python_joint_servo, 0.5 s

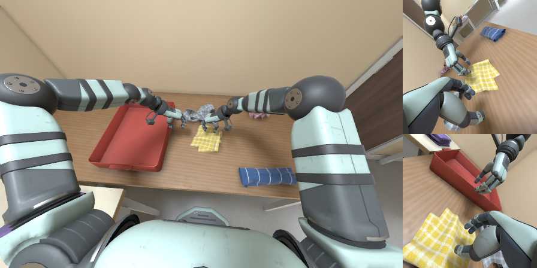R joints 118 -3 12 79 -26 -24 -49, 540 -1 85, -9 -1 -100, 30 95 -4, 35, tips 13 15 105, 20 63 106, 5 63 105, -8 34 55. L joints 123 34 32 93 11 -33 -86, 521 160 119, -8 0 -100, -33 94 3, 35, tips 13 -16 104, 20 -63 105, 6 -63 105, -8 -34 55. Torso joints 716. Base. Head 5 55. Camera 128 7 638, 57 5 -82, 9 -100 0
right.servo_j([2.059, -0.056, 0.213, 1.385, -0.459, -0.423, -0.862])
right.gripper.move(0.035)
right.move_thumb(0.013, 0.015, 0.105)
right.move_index(0.020, 0.063, 0.106)
right.move_middle(0.005, 0.063, 0.105)
right.move_ring(-0.008, 0.034, 0.055)
left.servo_j([2.148, 0.597, 0.554, 1.631, 0.189, -0.572, -1.496])
left.gripper.move(0.035)
left.move_thumb(0.013, -0.016, 0.104)
left.move_index(0.020, -0.063, 0.105)
left.move_middle(0.006, -0.063, 0.105)
left.move_ring(-0.008, -0.034, 0.055)
torso.move(0.716)
base.move(0.000, 0.000, 0.000)
head.move(0.088, 0.961)

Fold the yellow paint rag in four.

right.servo_j([2.034, -0.147, 0.217, 1.403, -0.546, -0.406, -1.041])
right.move_thumb(0.013, 0.016, 0.105)
left.servo_j([2.225, 0.646, 0.447, 1.723, 0.130, -0.668, -1.766])
left.move_thumb(0.012, -0.015, 0.104)
left.move_index(0.020, -0.062, 0.105)
left.move_middle(0.005, -0.063, 0.105)
